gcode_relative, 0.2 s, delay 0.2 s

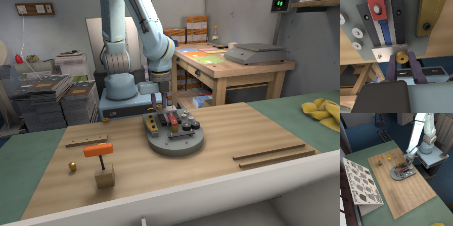R 408 150 78, 1 0 -100, 10 -99 0, 24. Camera 1021 46 349, -88 19 -44, 23 97 -4

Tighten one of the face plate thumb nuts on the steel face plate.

G91 G1 X4.4 Y-2.6 Z-0.1 A0.0 B0.0 C-23.6 S0.4
